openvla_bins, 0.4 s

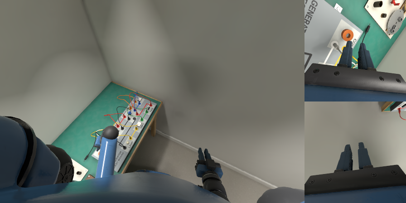R 253 251 611, 14 -43 89, -99 -13 9, 18. L -320 293 758, -49 60 63, -87 -31 -38, 18. Base. Camera 919, 0 -57 -82

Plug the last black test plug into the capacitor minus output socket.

128 128 128 128 128 128 50 94 138 139 87 169 137 50 128 128 128
